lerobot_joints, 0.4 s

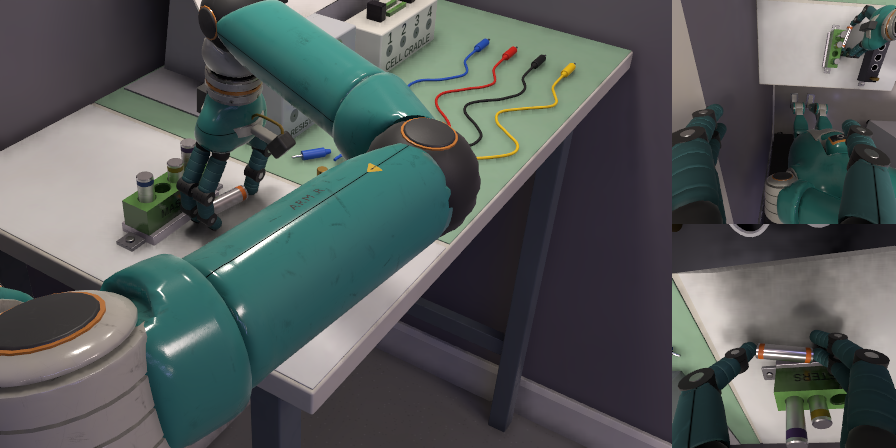R joints 106 35 -68 85 88 -88 -105, 523 25 19, 3 12 -99, -100 5 -2, 60, tips 0 -39 146, 12 36 146, -12 40 147. L joints 168 -11 101 97 -134 -115 29, 366 243 366, 0 0 -100, 0 -100 0, 126, tips 0 75 145, 12 -74 147, -12 -74 147. Torso joints 416. Camera -134 -535 612, 68 43 -59, 55 -83 3
{"right_j1.pos": 105.6, "right_j2.pos": 34.8, "right_j3.pos": -67.5, "right_j4.pos": 84.7, "right_j5.pos": 87.8, "right_j6.pos": -88.0, "right_j7.pos": -105.1, "right_grip.pos": 47, "right_thumb_x.pos": 0.0, "right_thumb_y.pos": -39.1, "right_thumb_z.pos": 145.5, "right_index_x.pos": 11.5, "right_index_y.pos": 36.1, "right_index_z.pos": 146.2, "right_middle_x.pos": -11.5, "right_middle_y.pos": 39.6, "right_middle_z.pos": 146.8, "left_j1.pos": 168.2, "left_j2.pos": -10.5, "left_j3.pos": 100.5, "left_j4.pos": 96.9, "left_j5.pos": -133.7, "left_j6.pos": -115.2, "left_j7.pos": 29.4, "left_grip.pos": 100, "left_thumb_x.pos": 0.0, "left_thumb_y.pos": 75.2, "left_thumb_z.pos": 145.4, "left_index_x.pos": 11.5, "left_index_y.pos": -74.1, "left_index_z.pos": 146.5, "left_middle_x.pos": -11.5, "left_middle_y.pos": -74.1, "left_middle_z.pos": 146.5, "t1.pos": 415.5}

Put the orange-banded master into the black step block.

{"right_j1.pos": 105.7, "right_j2.pos": 35.0, "right_j3.pos": -67.5, "right_j4.pos": 84.8, "right_j5.pos": 87.8, "right_j6.pos": -88.0, "right_j7.pos": -105.1, "right_grip.pos": 17, "right_thumb_x.pos": 0.0, "right_thumb_y.pos": -15.6, "right_thumb_z.pos": 140.3, "right_index_x.pos": 11.5, "right_index_y.pos": 20.4, "right_index_z.pos": 143.7, "right_middle_x.pos": -11.5, "right_middle_y.pos": 18.9, "right_middle_z.pos": 143.2, "left_j1.pos": 168.3, "left_j2.pos": -10.5, "left_j3.pos": 100.5, "left_j4.pos": 96.9, "left_j5.pos": -133.7, "left_j6.pos": -115.2, "left_j7.pos": 29.4, "left_grip.pos": 100, "left_thumb_x.pos": 0.0, "left_thumb_y.pos": 75.2, "left_thumb_z.pos": 145.4, "left_index_x.pos": 11.5, "left_index_y.pos": -74.1, "left_index_z.pos": 146.5, "left_middle_x.pos": -11.5, "left_middle_y.pos": -74.1, "left_middle_z.pos": 146.5, "t1.pos": 415.5}
